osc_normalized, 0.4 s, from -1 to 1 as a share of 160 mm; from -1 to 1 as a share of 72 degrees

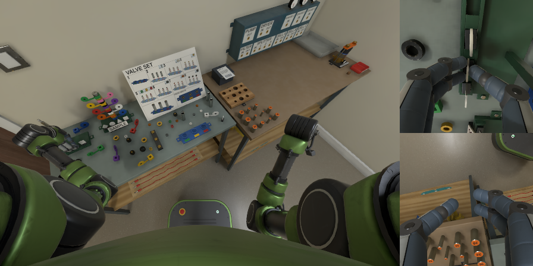R 384 -391 915, 0 0 -100, -37 93 0, 20, tips 0 -19 145, 12 18 147, -12 18 147. L 441 672 819, 1 -3 -100, 88 47 -1, 3, tips 0 12 145, 12 -8 146, -12 -8 146. Base. Head 0 60. Camera 99 1 1551, 50 0 -87, 0 -100 0

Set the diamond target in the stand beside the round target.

[0.001, 0.002, 0.001, 0.000, 0.000, 0.000, 0.68, 0.000, 0.000, 0.000, 0.000, 0.000, 0.000, 0.000, 0.000, 0.000, 0.122, -0.204, 0.287, -0.001, 0.001, -0.051, 0.69, 0.000, 0.036, 0.007, 0.000, -0.047, 0.006, 0.000, -0.047, 0.000, 0.000, 0.000, 0.000, 0.000, 0.000]
